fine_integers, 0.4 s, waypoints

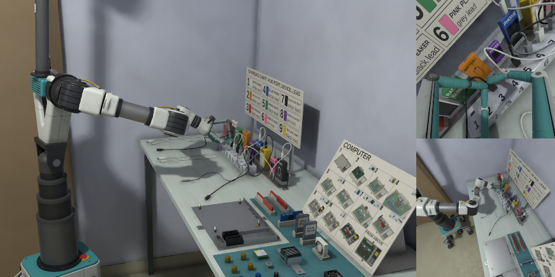R 815 -230 58, 75 -46 -48, -56 -5 -83, 4, tips 0 -2 167, 14 1 168, -9 2 166. Base. Camera -624 -1906 796, 58 76 -31, 80 -60 1
81514,-23049,5817,-15408,18996,-13666,364,0,-178,16690,1384,80,16795,-878,206,16578,0,0,0

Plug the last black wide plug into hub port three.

81419,-23142,4223,-15463,19015,-13664,0,0,367,16442,379,210,16393,-392,268,16437,-9,12,-1
